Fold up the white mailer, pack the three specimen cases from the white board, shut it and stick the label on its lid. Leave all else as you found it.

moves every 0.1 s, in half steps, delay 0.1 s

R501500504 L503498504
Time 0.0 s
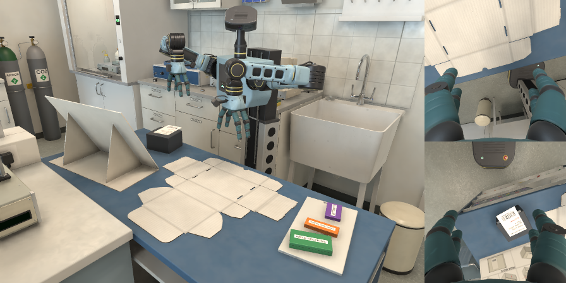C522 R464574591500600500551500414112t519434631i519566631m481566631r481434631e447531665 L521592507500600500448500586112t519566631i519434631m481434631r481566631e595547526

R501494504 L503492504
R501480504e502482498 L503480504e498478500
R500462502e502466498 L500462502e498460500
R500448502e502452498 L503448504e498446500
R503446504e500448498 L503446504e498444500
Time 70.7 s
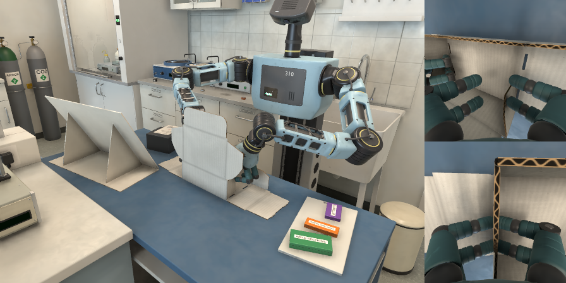C522 R486631499500600500574500433000t519494609i519507609m481506605r481494605e471557572 L520619470463587532565549442034t519525609i519475609m481475609r481524609e616586455

Rt500507494i500490491m500492498r500508498 L515486486507502507500
L526460487508500509500e534484490
L546434490511500512500
L572436510509500513500
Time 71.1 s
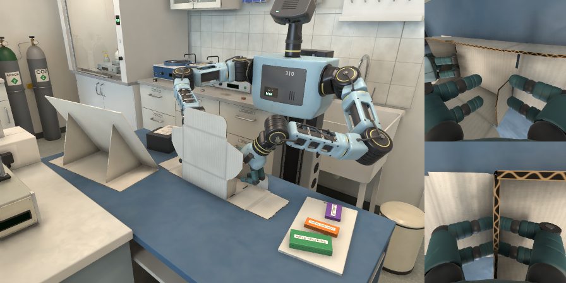C522 R486632499499600499574500433000t519494608i519507608m481506602r481493602e472558572 L524616468457583537562556445034t519525609i519475609m481475609r481525609e622586455

L594454533507502513500
L592474546504502510500
L576488544
L548494532503502503500
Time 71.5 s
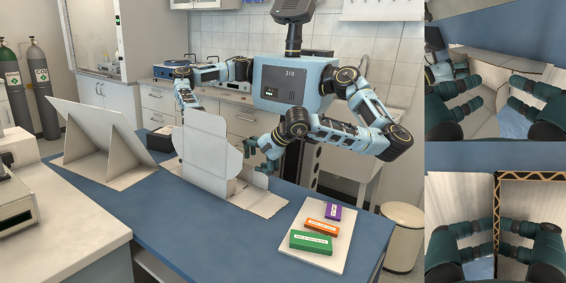C522 R486632499499600498574500433000t519494607i519507607m481506603r481493602e472558572 L536607471451578539558563447034t519525609i519475609m481475609r481525609e637582455

hold
hold
hold
hold
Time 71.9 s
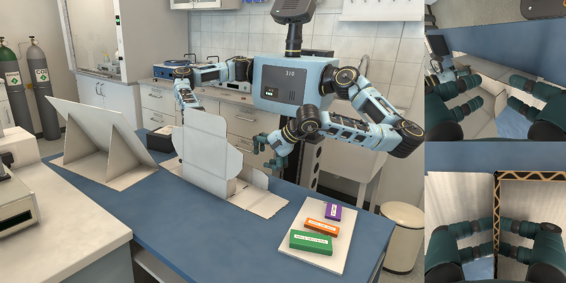C522 R486632499499600498574500433000t519494607i519507607m481506603r481493602e472558572 L543606474450577540556564448034t519525609i519475609m481475609r481525609e644580456

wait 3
L496502498
L494502497
hold
hold
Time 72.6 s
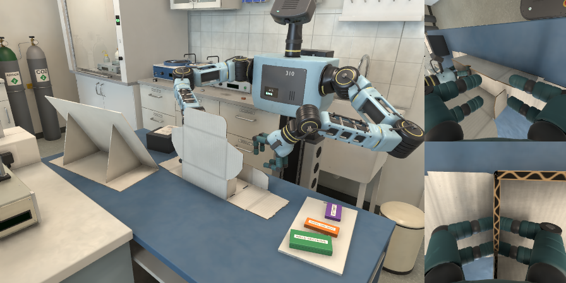C522 R486632499499600498574500433000t519494607i519507607m481506603r481493602e472558572 L542607474450577541556564448034t519525609i519475609m481475609r481525609e644580456

hold
hold
L490524490503504497500
L482546481504510496500
L480562481
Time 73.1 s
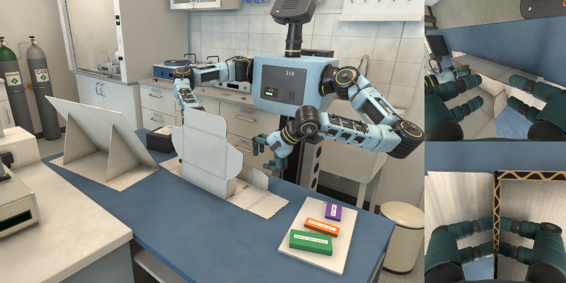C522 R486632499499600498574500433000t519494607i519507607m481506603r481493602e472558572 L542608474451577542556564448034t519525609i519475609m481475609r481525609e643581456

L482562484
L477550478
L469532469
L448516461
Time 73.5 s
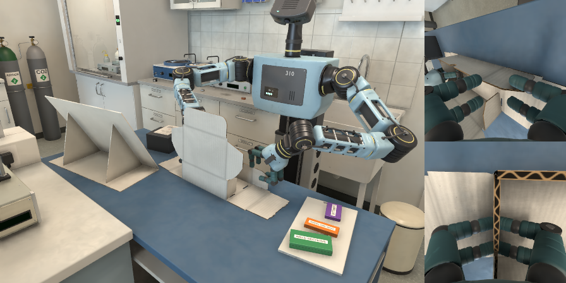C522 R486632499499600498574500433000t519494607i519507607m481506603r481493602e472558572 L539617470454577545555564447034t519525609i519475609m481475609r481525609e639585457

L431508463500500500500
L414502478
L409502499499500499500
L414500525493500495500
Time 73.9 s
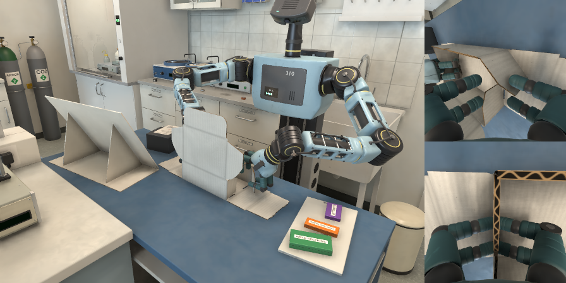C522 R486632499499600499574500433000t519494607i519507607m481506603r481493602e472558572 L528619465454576545555564447034t519525609i519475609m481475609r481525609e629587456

L426502544488498490500
L444504557482498484500
L459504565480498481500
L475506564481500482500
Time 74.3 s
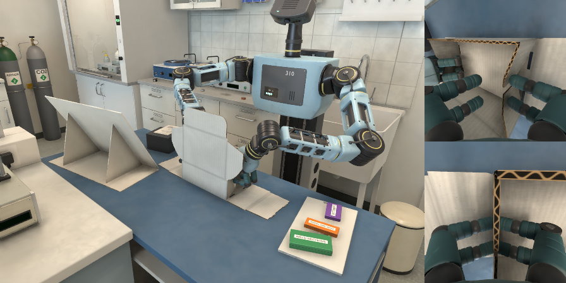C522 R486632499499600499574500433000t519494607i519507607m481506603r481493602e472558572 L517619472459582540559558443034t519525609i519475609m481475609r481525609e616588457

L489504553484500485500
L497496517490500490500
L501486480
L509474448
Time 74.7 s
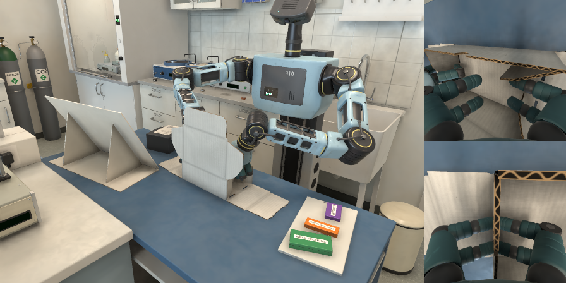C522 R486632499499600499574500433000t519494607i519507607m481506603r481493602e472558572 L516619478465588533563548439034t519525609i519475609m481475609r481525609e609587457

L524464432499500499500
L547458424496500496500t500500501
L568458423492500491500
L582476418489500488500t500499500
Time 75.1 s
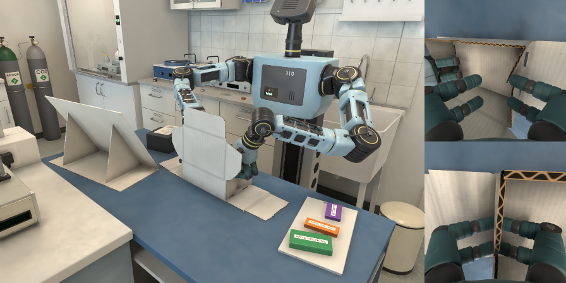C522 R486632498499600499574500433000t519494607i519507607m481506603r481493603e472558572 L520614468467589532564546438034t519525610i519475609m481475609r481525609e611584455

L587502414488500487500t500500499
L588526410488500487500
L587544411489500488500
L584556414e568488497
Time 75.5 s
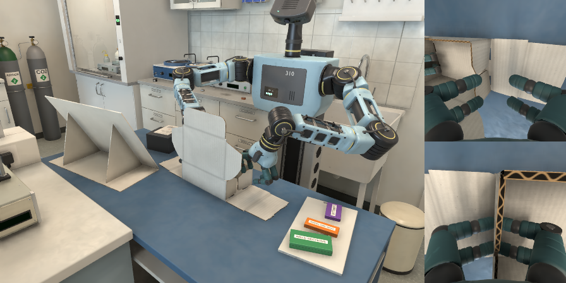C522 R486632498499600499574500433000t519494607i519507607m481506603r481493603e472558572 L534614454472592526566538436034t519525609i519475609m481475609r481525609e621580452

L579566421496500493500
L568562435
L550552451
L529534470
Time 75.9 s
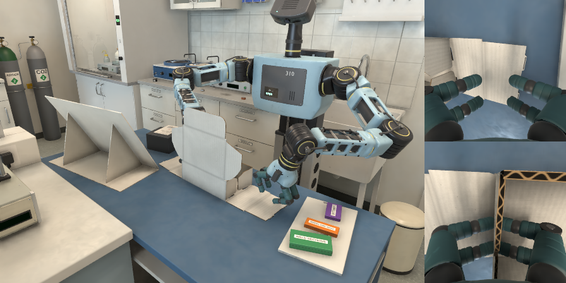C522 R486632498499600499574500433000t519494607i519507607m481506603r481493603e472558572 L546624442475594524568535435034t519525609i519475609m481475609r481525609e631579452

hold
hold
hold
hold
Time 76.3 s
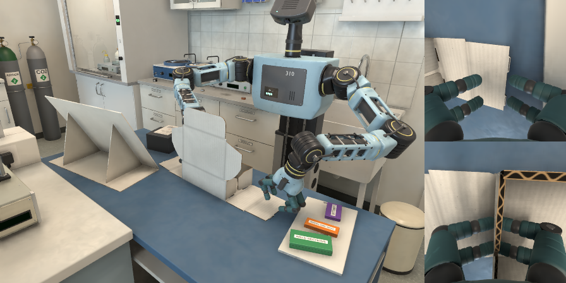C522 R486632498499600499574500433000t519494607i519507607m481506603r481493603e472558572 L549627439475594524568534435034t519525609i519475609m481475609r481525609e634579452

L493518498499502501500
L489532497499504501500
L486532499
L483520505
L483508513
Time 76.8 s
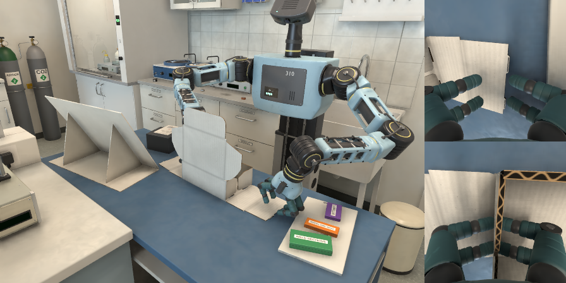C522 R486632498499600499574500433000t519494607i519507607m481506603r481493603e472558572 L548630439475594524567534434034t519525609i519475609m481475609r481525609e633580453

L481502518
L482498516
L487496512
L488492511r500499500
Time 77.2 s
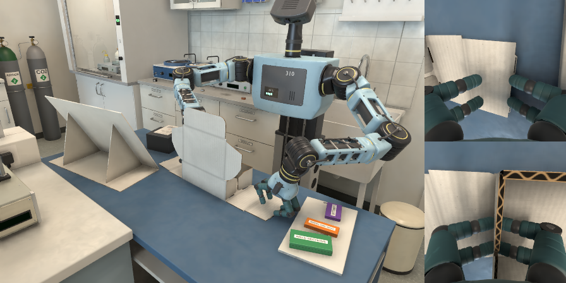C522 R486632498499600499574500433000t519494607i519507607m481506603r481493603e472558572 L546631440475594523567534433034t519525609i519475609m481475609r481526610e631581453

L487484512r500499499
L484470515
L481456518t500498499i500502499m500502499r500497499
L474448524t500496498i500505498m500505498r500494498
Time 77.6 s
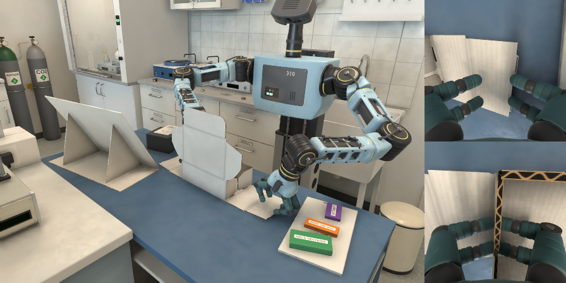C522 R486632498499600499574500433000t519494607i519507607m481506603r481493603e471558572 L546630441476594523567534434035t519526610i519475609m481475609r481527611e631580452

L468446533
L459450541
L456458544
L471480527
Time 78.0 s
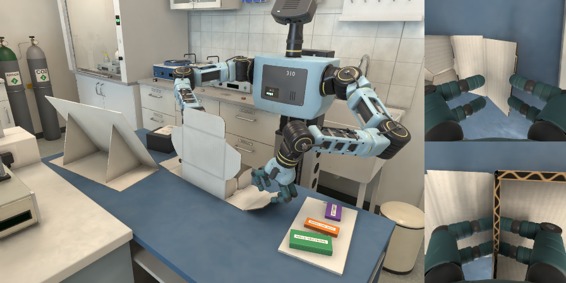C522 R486632499499600498574500433000t519494607i519507607m481505603r481493603e471558572 L543620443476594523567533433030t519525609i519479608m481479608r481526610e628578451

L494504505i500499501m500499501r500496499
L513520485t500500501i500498501m500498501r500499500
R503522503 L522528477
R501514504 L525528474t500502502i500498501m500498501r500501501
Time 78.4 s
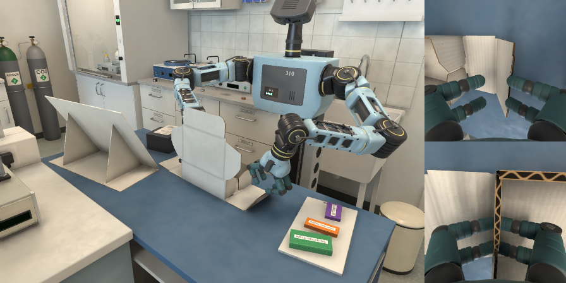C522 R486632499499600499574500433000t519494607i519507607m481505603r481493603e472558572 L541617445476594523567533433027t519522608i519479608m481479608r481523608e627578451

R501504504 L525528474i500498501m500498501
R501496504 L528530471
R501488504 L529532473
R503490503 L523526481t500501500i500498500m500498500r500501501
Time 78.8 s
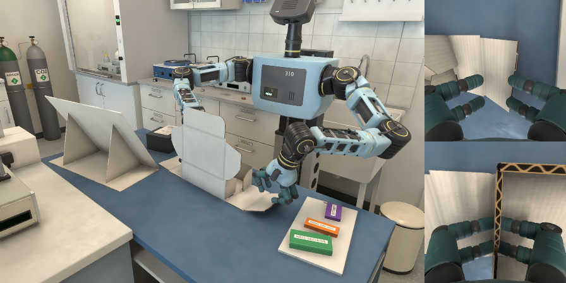C522 R486631499500600499574500433000t519494607i519507607m481506605r481493604e471558572 L545622441475594524566534433031t519524609i519477609m481477609r481524609e631579452

Rt500506496i500490493m500491495r500510495
R501496501
Rm500490492r500510492
hold
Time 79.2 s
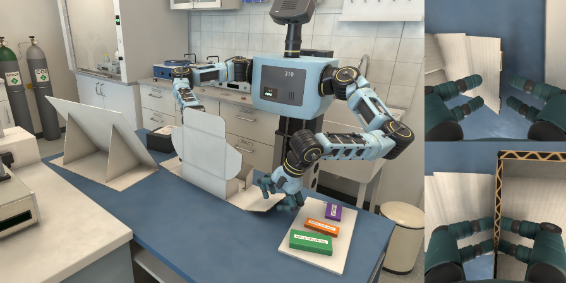C522 R486630499500600500574500433000t519494608i519507608m481506607r481493607e471557572 L548625438475594524566534433033t519525610i519475609m481475609r481524609e633579452

hold
hold
hold
R501498504 L501500504
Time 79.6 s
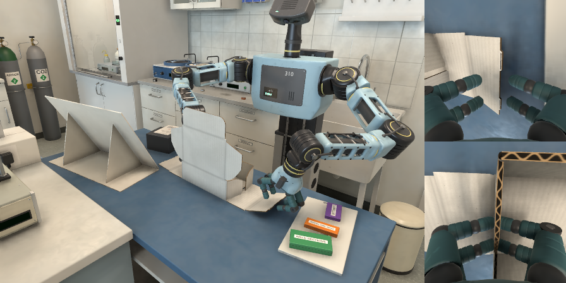C522 R486630499500600500574500433000t519494608i519507608m481506607r481493607e471557572 L548625438475594524566534433034t519525610i519475609m481475609r481524610e633579452

Rt500506497i500491494m500490491r500510491
hold
L503498503
hold
hold
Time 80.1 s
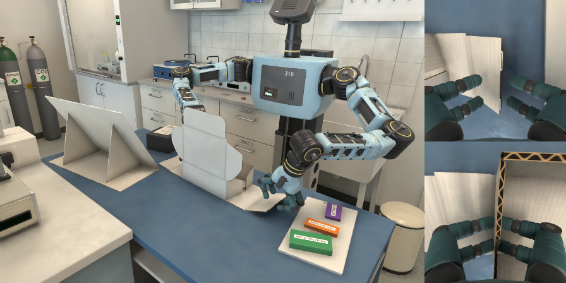C522 R486630499500600500574500433000t519494609i519508609m481506607r481493607e471557572 L548625438475594524566534433034t519525610i519475609m481475609r481524610e633579452

hold
R500500503496500504500t500505496m500489490 L503522506
R500498503490500510500e497490506 L502542511500498500500
R499498501487500512500 L495542521
R499498501485500514500r500511490 L483526529
